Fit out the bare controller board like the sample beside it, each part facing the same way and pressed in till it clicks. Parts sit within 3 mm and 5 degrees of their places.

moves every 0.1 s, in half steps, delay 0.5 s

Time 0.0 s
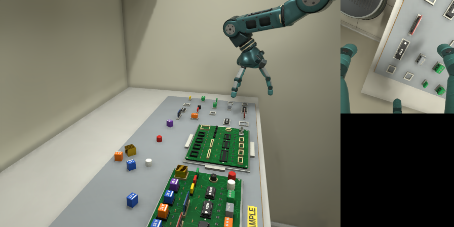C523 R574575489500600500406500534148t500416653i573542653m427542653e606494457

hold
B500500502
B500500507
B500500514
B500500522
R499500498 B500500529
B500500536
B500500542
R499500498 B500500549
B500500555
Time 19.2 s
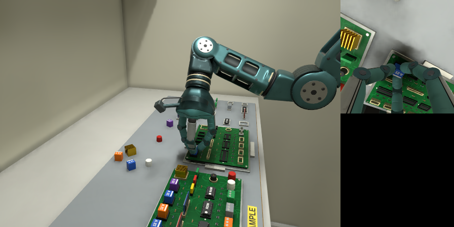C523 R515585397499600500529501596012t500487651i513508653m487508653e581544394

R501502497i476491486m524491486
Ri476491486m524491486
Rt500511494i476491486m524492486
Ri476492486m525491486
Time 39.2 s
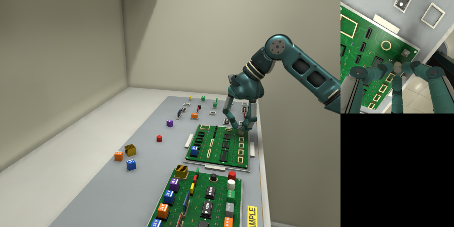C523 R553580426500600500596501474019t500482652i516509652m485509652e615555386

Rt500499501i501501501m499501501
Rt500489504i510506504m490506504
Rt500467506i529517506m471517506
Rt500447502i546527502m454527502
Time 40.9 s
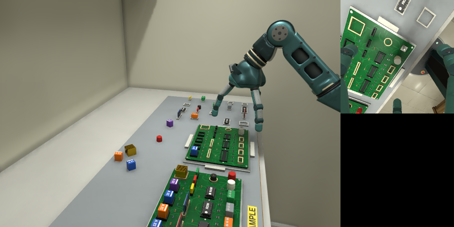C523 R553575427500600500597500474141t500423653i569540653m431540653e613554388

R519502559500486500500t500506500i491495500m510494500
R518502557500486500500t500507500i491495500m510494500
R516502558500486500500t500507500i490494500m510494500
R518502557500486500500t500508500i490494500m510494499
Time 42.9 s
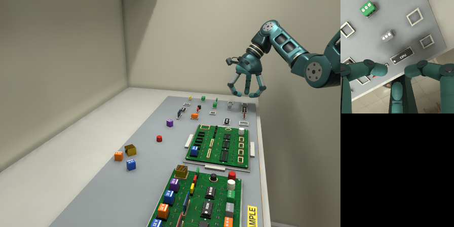C523 R571580484500600499598500521029t500475637i519511637m481511636e607540427

hold
hold
R497520502
R496540500501498502500
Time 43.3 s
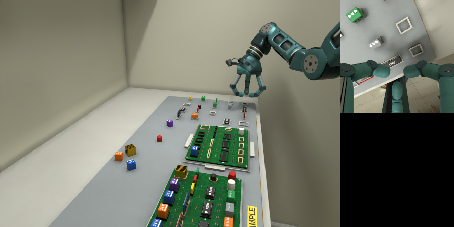C523 R573582488500600499597500525025t500478636i518510636m483510636e607537431

R496552498
R499552498
R500542500
R500528500502500499500
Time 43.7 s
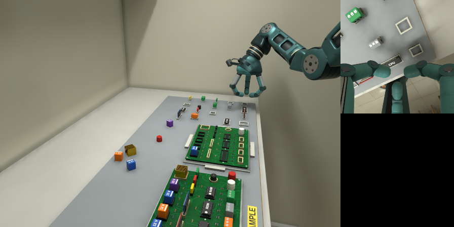C523 R573583488500600499597500525026t500479636i518511636m482510636e607538431

R500514500
hold
hold
hold
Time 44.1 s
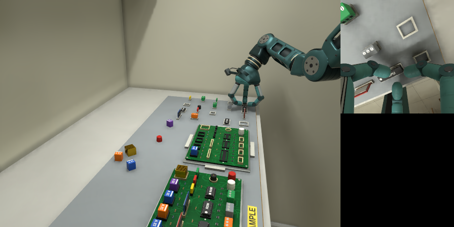C523 R572593488499600499597501526026t500479636i518511636m482511636e608538430

Rt500505501i496498501m504498501
hold
Ri496498500m504498500
Rt500504500i495497500m505497500
Rt500504500i495497500m501500500
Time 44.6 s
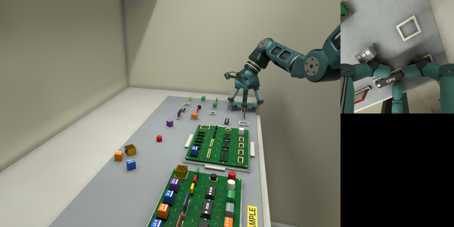C523 R572595488500600500597500526026t500479636i518511636m482511636e608539429

Rt500499499
Rt500501498i498499498m504498497
Rt500503497i497498497m506497496
Rt500502498i498499497m504497497
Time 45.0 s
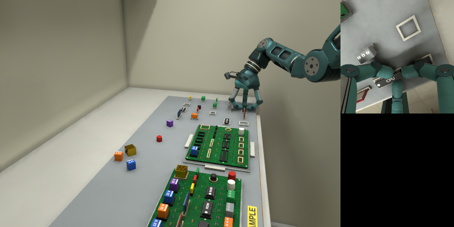C523 R572595488500600500597500526017t500484637i514508637m485509637e608539429

hold
hold
R499482498i499499499
R497462495
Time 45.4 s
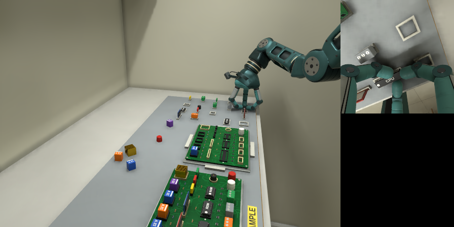C523 R573595488500600500597500526015t500484637i512507636m485509637e608539429

R489448478t500503499m505497497
R481446453i499499500
R471456424t500503498
R462472404t500504498
R458484395i498499499m506497496
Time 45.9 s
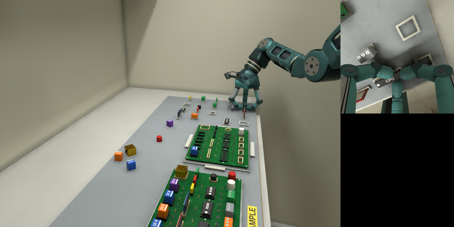C523 R573594488500600500597500526015t500483636i512507635m485509637e608539429

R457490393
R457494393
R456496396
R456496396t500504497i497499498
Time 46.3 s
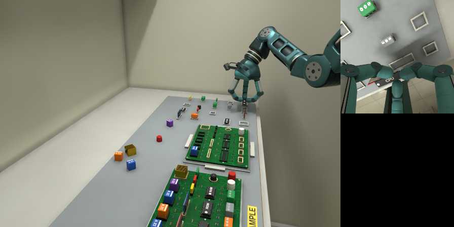C523 R569583480500600501597500526015t500484637i512507636m485509637e607542423

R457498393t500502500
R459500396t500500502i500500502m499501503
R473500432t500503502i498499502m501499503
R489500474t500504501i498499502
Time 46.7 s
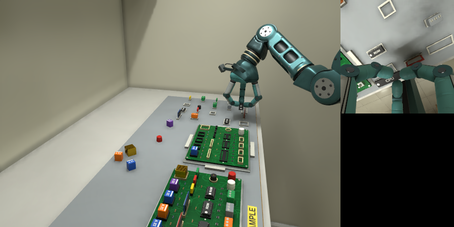C523 R559581455500600501597500526011t500486636i511506635m488507635e606550406

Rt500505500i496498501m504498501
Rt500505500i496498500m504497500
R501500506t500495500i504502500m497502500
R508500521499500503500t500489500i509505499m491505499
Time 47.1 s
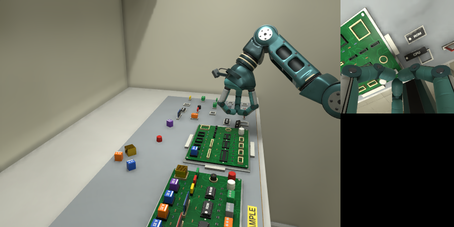C523 R550580434500600501597500526007t500488636i510505635m490506635e607553395

R518502543499502505500t500487500i511506499m490506499
R528506567498502508500t500491500
R531514579498502508500
R530528578498502508500
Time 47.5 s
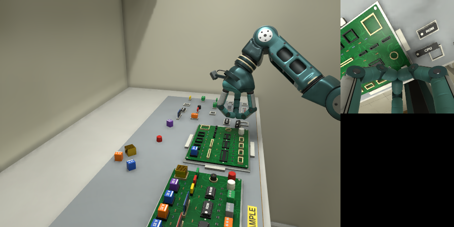C523 R550580433500600500597500526000t500492637i507504638m492504637e607553395

R523538563498502508500
R513540534
R503534510
R501520497
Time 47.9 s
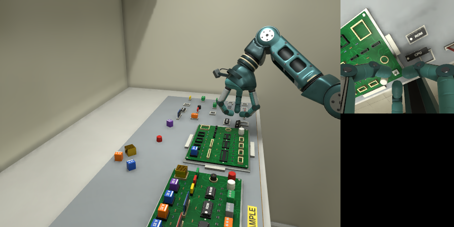C523 R553581441496600499597504525023t500480637i517510636m483510636e608552398

hold
R500500500
hold
R500502500
